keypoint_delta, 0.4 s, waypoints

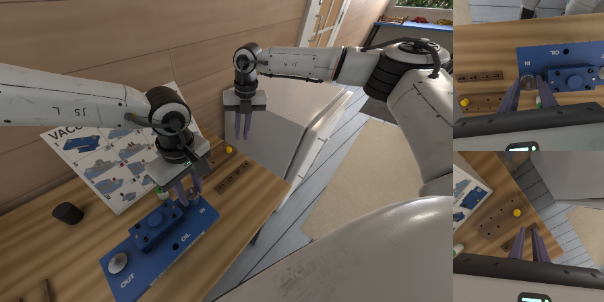R 55 394 460, 0 100 0, 100 0 2, 17. L -95 400 225, -1 100 0, -64 0 -77, 39. Base. Camera 1313, 0 72 70, 100 0 0

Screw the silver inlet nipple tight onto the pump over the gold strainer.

R500500500 L499500500520500547484500453 B500500500
